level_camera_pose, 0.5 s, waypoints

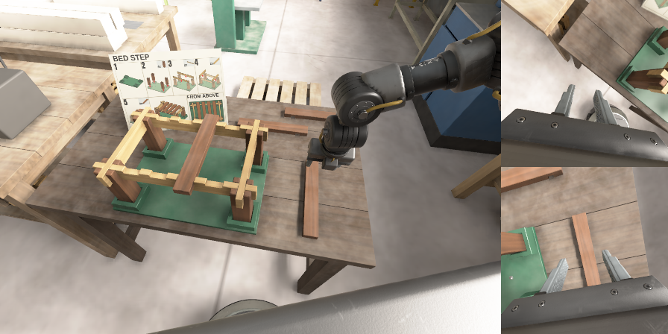R 214 546 420, 6 95 31, 98 0 -17, 64. L -600 443 254, -8 94 33, 97 0 26, 36. Base. Head -10 53. Camera 698, 0 80 60, 100 0 0
R553637355506595531598500483064 L350611314492594533597500526036 B500500500 E500500

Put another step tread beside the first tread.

R552661349506595531598500483064 L350611313492594533597500526036
